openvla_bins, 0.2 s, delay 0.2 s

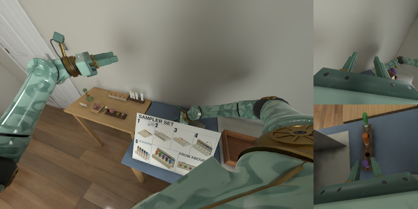R 110 139 744, -61 45 65, 24 -68 69, 30. L -175 -187 414, 85 -40 35, 53 56 -63, 50. Base. Head -28 45. Camera 697, 0 -71 -71

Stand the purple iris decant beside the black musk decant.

128 128 128 128 128 128 52 128 128 128 128 128 128 117 128 128 128 128 128
